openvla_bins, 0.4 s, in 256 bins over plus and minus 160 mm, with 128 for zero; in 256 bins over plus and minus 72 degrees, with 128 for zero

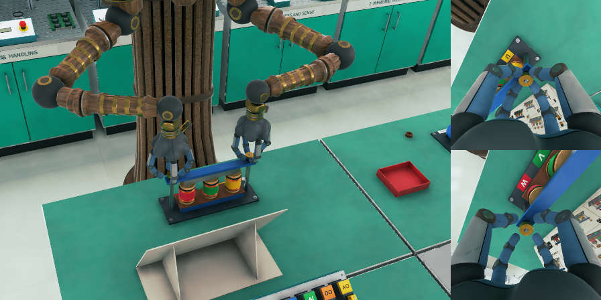R -191 81 1847, -6 75 65, 24 65 -72, 51, tips 0 -35 179, 35 0 179, 0 35 179, -35 1 178. L 90 18 1948, -6 76 65, 94 -17 29, 27, tips 0 23 178, 23 0 177, 0 -23 178, -23 0 178. Base. Camera 1478, 6 -76 -65

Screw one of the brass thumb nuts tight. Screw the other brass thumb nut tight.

128 128 128 128 128 128 67 128 128 128 128 128 128 128 128 128 128 128 128 128 128 127 125 155 152 13 128 123 126 121 128 124 128 134 124 135 129 124 128 128 128
